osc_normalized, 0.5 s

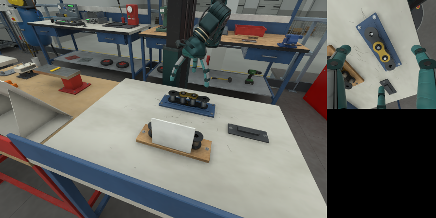R 112 -347 161, 0 0 -100, 74 67 0, 148, tips 0 -85 152, 72 42 153, -72 42 153. Base. Camera 313 -929 441, -40 69 -61, 86 51 2

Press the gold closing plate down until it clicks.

done
